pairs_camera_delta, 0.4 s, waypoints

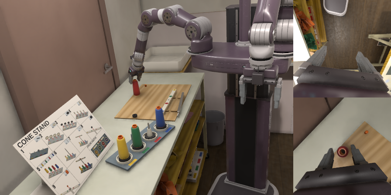R -81 -117 1899, -15 65 75, 82 -34 46, 54. L 373 13 925, 14 90 42, 84 12 -53, 94. Base. Camera 795, -13 -90 -42

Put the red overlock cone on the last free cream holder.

R: position x=+4 y=+28 z=+13 rotation rx=+0.0 ry=+0.0 rz=+0.1 | L: position x=+0 y=+0 z=+0 | base forward=+0 left=+0 turn_left=+0.0
